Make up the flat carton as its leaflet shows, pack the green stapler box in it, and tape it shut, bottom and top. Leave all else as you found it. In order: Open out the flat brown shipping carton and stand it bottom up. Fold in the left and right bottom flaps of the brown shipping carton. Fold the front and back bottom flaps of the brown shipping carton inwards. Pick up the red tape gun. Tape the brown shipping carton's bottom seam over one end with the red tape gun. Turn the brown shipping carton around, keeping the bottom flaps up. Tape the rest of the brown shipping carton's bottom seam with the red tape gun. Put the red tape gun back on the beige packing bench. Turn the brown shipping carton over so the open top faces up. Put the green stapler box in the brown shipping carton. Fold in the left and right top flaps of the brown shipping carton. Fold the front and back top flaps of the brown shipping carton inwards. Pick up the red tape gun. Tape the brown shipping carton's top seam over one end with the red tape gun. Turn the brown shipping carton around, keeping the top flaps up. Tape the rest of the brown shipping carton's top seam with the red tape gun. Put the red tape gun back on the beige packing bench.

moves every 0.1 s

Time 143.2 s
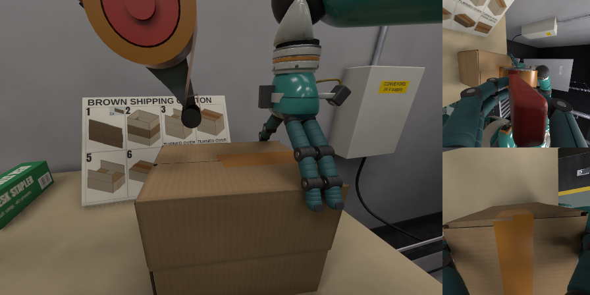C521 R524533312500600499513499401126t500400627i512600630m488599631e590478280 L455469303580552528553415507016t500515644i512482647m488482647e366446224 E500520

L547515505500500496500
L536521504501500496500
L525524503
L514522503
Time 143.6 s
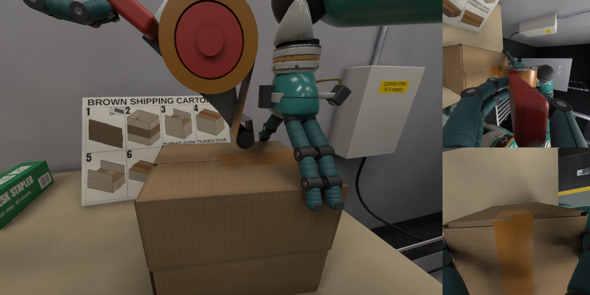C521 R524533312500600499513499401126t500400627i512600630m488599631e590478280 L470478305582550528550414506016t500515644i512482647m488482647e369449235 E500520

L508519501500499502500
L504512500499500510500
L501505500498500518500
L495505500497499521500
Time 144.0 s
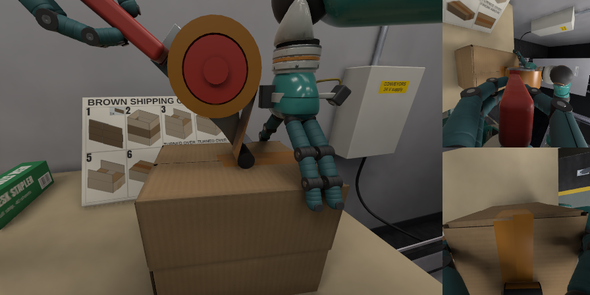C521 R524533312500600499513499401126t500400627i512600630m488599631e591478280 L471483305571565527565425508016t500513643i512481647m488481648e372447241 E500520

L490508500498499519500t500476486i500520493m500522491
L489508499498500513500t500478488i500522492m500524490
L491507499499500508500
L492507499499500506500i500520492m500521491
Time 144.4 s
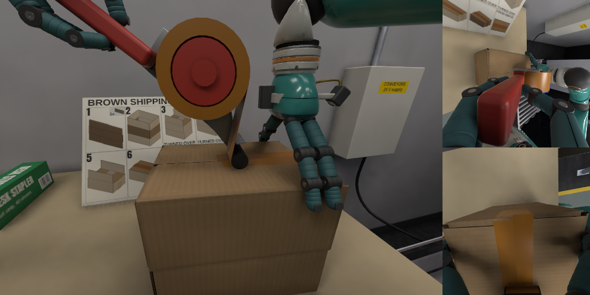C520 R524533312500600499513499401126t500400627i512600630m488599631e590478280 L467484305562574527575434510015t500515643i512482648m488483648e374444242 E500520

L492506498
L485505497e499496494
L476505496
Rt500502502 L470505495
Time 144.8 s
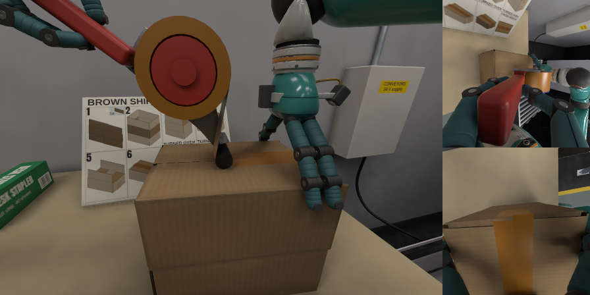C520 R523533312500600499513499401126t500400627i512600630m488599631e590478280 L460484304562574527575434510015t500515643i512482648m488483648e371443238 E500520

L467506495
L467506495
L468505495
L472505496
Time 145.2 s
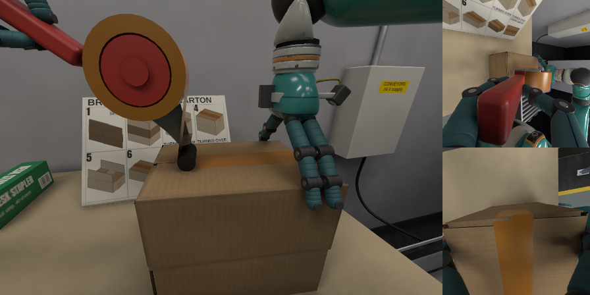C520 R524533312500600499513499401126t500399627i512600630m488599631e591478280 L447485302562574527574434510015t500515643i512482648m488484648e367445228 E500520

L477505497
L481506497
L482506497t500476489i500519492m500519491
L481506497
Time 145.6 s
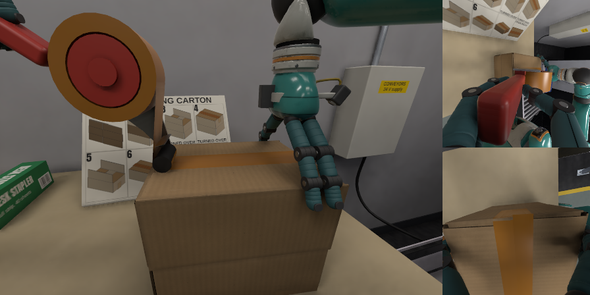C520 R524533312500600499513499401126t500399627i512600630m488599631e591478280 L440485302562574527574434510015t500516643i512483647m488484648e365446222 E500520

L482505497
L485506497498501504500
L489506498499501501500
L494505499499501496500
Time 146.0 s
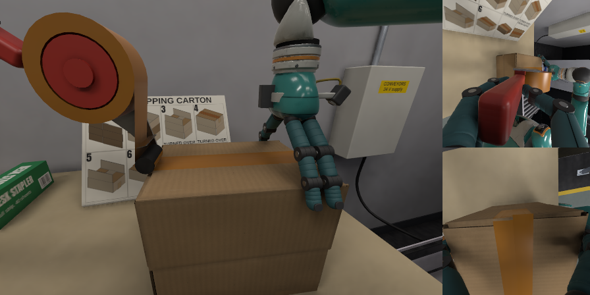C521 R524533312500600499513499401126t500399627i512600630m488599631e591478280 L434486301565571527572431509015t500515643i512483647m488483648e364446218 E500520

L498504499500500490500
L500503499501500484500t500478490m500521490
L499502499502501479500i500521491m500523489
L494504499503500476500
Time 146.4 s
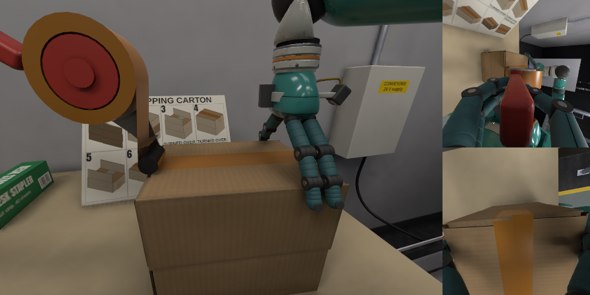C521 R524533312500600499513499401126t500399627i512600630m488599631e591478280 L434486300581551528552415507016t500516644i512483647m488483647e363447214 E500520

L488508499503500475500t500477489i500519492m500521491
L480517498503500475500
L473526497503500475500t500474487i500516494m500518493
L468536497503499476500
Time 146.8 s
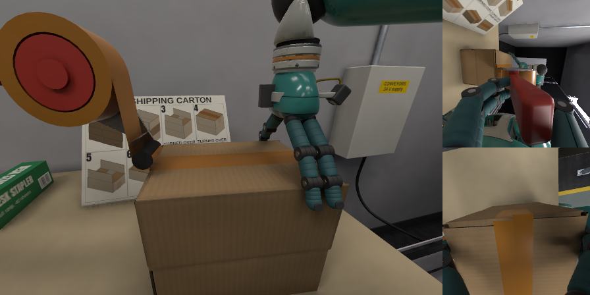C521 R524533312500600499513499401126t500399627i512600630m488599631e591478280 L425495299594519530519402503016t500518645i512484646m488484646e363451214 E500520

L468542497504499477500
L473545497503500478500e501529534
L480543497503500480500
L490534499502500488500
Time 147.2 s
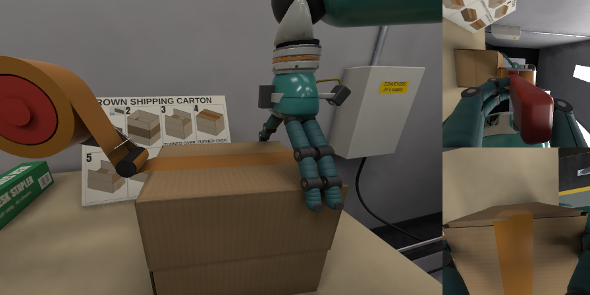C521 R523533312500600499513499401126t500399627i512600630m488599631e591478279 L414513298595491531491400499016t500517645i512484646m488484646e363463227 E500520

L498525500
L507511501
L512504501500501498500
L511500501
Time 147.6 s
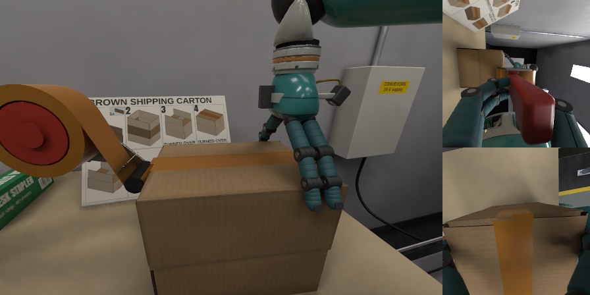C521 R524533312500600499513499401126t500399627i512600630m488599631e591478279 L416518298595490530490401499016t500517645i512484646m488483646e363468231 E500520

L508500501
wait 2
L505498500
hold
L504498500
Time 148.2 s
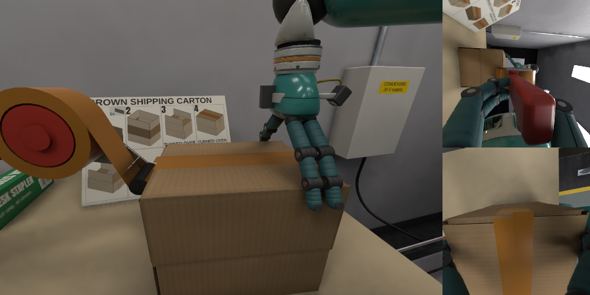C521 R524533312500600499512499401126t500399627i512600630m488598631e591478279 L417518298595491531491400499016t500517645i512484646m488483646e363468231 E500520

L499498500
L495498500500500498500
L495496505500498498500
L498496510500497498500
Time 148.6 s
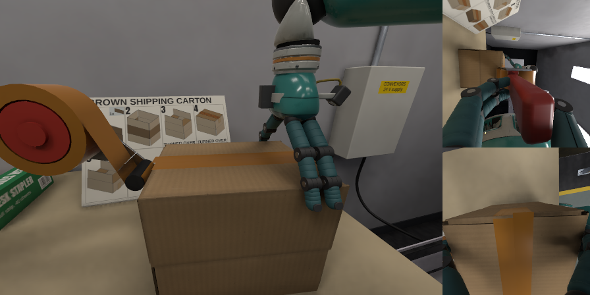C521 R524533312500600499513499401126t500399627i512600630m488598631e591478279 L415517300594490532490400499016t500517645i512484646m488483646e363468230 E500520

L502497509500497498500
L505498504
L507498501
L508498501
